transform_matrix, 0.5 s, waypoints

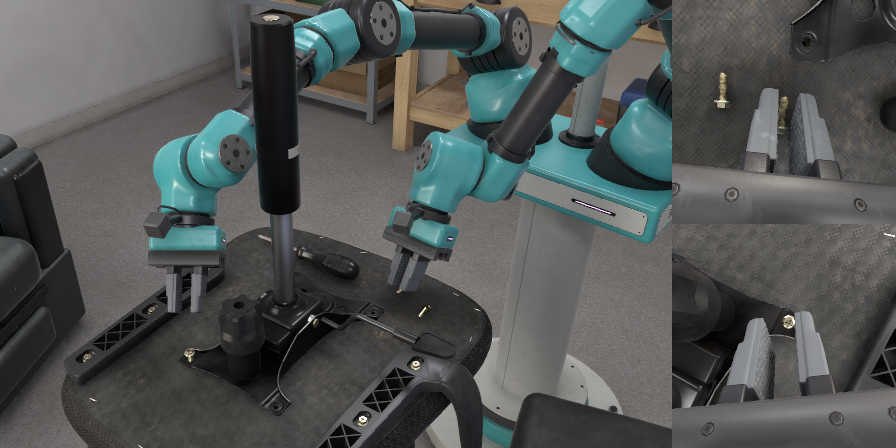R 923 -117 874, 48 43 -76, 68 -74 1, 19. L 629 29 825, 49 1 -87, 2 -100 0, 12. Camera 1319 519 1450, -63 -57 -53, -67 74 0
right matrix: 0.559 0.678 0.478 0.923 0.521 -0.735 0.433 -0.117 0.645 0.007 -0.764 0.874; gripper: 0.019
left matrix: 0.871 0.022 0.491 0.629 0.019 -1.000 0.011 0.029 0.492 0.000 -0.871 0.825; gripper: 0.012

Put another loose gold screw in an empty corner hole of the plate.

left matrix: 0.873 0.023 0.488 0.620 0.022 -1.000 0.007 0.025 0.488 0.005 -0.873 0.811; gripper: 0.027
